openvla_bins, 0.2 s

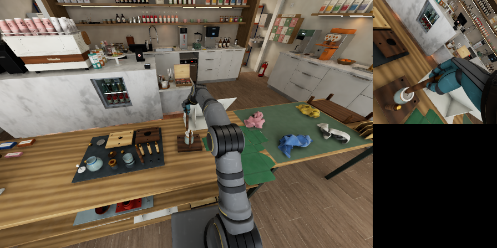R 5 -74 780, 0 76 65, -40 -60 69, 11, tips 13 28 104, 20 51 105, 5 52 105. Base. Head -9 41. Camera 1570, 0 -75 -66

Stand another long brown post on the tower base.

154 128 152 128 137 136 0 128 128 128 128 128 128 128 128 128 128 128 128 128 128
